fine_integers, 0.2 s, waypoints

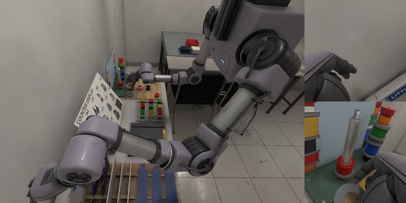R 499 -344 918, 30 17 -94, 43 -90 -2, 34, tips 14 12 125, 23 78 125, 5 44 65, -12 41 58, -27 39 53. L 615 441 1146, 0 -2 -100, -100 1 0, 96, tips 15 12 123, 26 -105 124, 5 -106 125, -16 -106 122, -40 -102 103. Base. Camera 402 605 1633, -7 -73 -68, -100 3 7
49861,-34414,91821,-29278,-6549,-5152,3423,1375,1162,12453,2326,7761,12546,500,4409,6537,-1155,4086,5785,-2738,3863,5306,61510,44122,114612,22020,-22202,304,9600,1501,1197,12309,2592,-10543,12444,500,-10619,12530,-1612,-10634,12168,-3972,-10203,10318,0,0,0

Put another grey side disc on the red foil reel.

50388,-34866,97644,-28971,-7311,-5073,1939,1576,2549,12353,2228,6488,12359,500,4410,6280,-1148,4140,5673,-2736,3954,5134,61522,44113,114616,22025,-22203,301,9600,1500,1195,12309,2592,-10541,12444,500,-10617,12530,-1612,-10634,12168,-3972,-10201,10319,11,-9,1
